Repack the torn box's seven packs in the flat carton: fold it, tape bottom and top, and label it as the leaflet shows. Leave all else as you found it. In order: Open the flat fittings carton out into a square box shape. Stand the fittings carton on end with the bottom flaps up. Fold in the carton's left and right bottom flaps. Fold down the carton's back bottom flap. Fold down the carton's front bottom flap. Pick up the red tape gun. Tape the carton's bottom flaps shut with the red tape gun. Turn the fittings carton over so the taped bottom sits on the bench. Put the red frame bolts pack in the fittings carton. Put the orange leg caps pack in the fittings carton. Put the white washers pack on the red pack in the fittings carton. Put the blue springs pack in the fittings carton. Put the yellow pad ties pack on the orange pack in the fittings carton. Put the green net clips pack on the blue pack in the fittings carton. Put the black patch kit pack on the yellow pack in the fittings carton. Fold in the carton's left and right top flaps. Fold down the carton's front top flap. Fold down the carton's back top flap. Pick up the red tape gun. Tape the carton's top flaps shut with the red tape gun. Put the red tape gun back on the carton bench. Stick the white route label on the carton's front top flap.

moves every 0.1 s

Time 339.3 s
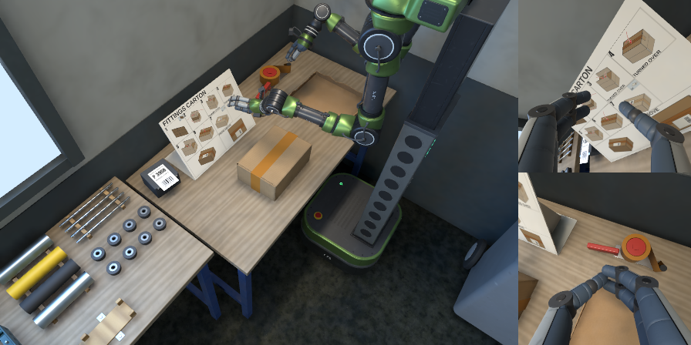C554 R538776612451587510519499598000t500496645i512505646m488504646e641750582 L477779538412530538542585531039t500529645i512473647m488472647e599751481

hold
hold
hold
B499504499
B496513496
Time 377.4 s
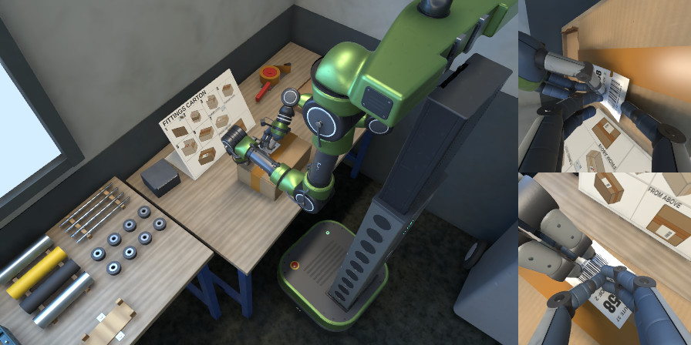C554 R509806506453588497493500600000t500494645i512503646m488502645e614750494 L500801496546561564463579451033t500531645i512481647m488481647e546751413

L496500494t500494500
L495500493t500493500
L495499492t500493500
L495499491t500494500
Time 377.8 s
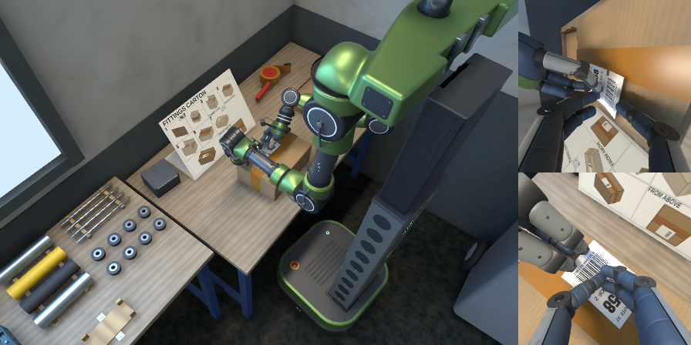C554 R509806506453588497493500600000t500494645i512503646m488502645e614750494 L499801495546561564463579451025t500523645i512481647m488481647e546751413

L495499492t500497500
hold
hold
hold
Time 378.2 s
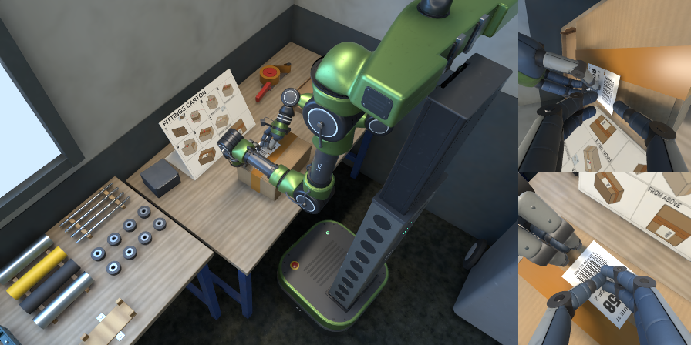C554 R509806506453588497493500600000t500494645i512503646m488502645e614750494 L497801493546561564463579451022t500521645i512481647m488481647e546751413

hold
R502499498 L496496493
R501492497 L492493487
R497487491 L487486481
